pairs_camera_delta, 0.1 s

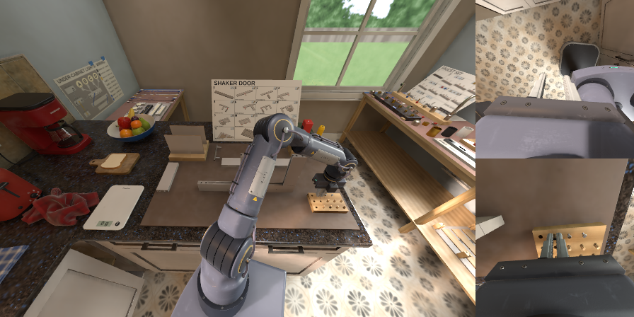R 379 162 730, 0 71 71, 100 1 -1, 6. L -314 565 94, 0 71 71, 28 -68 68, 36. Base. Head -73 45. Camera 1593, 0 -71 -70

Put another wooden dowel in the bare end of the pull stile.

R: position x=+0 y=-5 z=-5 grip=-6 | L: position x=+0 y=+0 z=+0
